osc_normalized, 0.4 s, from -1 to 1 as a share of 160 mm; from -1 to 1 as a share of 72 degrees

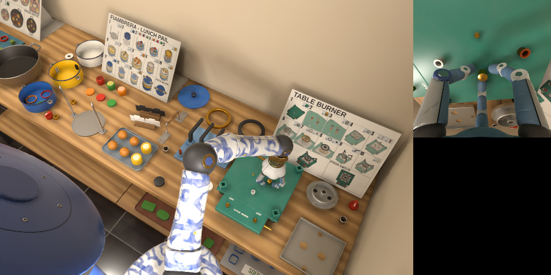R 580 -63 916, 0 1 -100, 78 -62 -1, 29, tips 0 -23 146, 20 11 146, -19 11 146. Base. Camera -85 -157 2079, 50 29 -81, 50 -86 1

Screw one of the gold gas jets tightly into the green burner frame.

[-0.001, 0.001, 0.003, 0.002, -0.011, 0.660, 0.59, 0.000, 0.000, 0.000, 0.000, 0.000, 0.000, 0.000, 0.000, 0.000, 0.000, 0.000, 0.000]
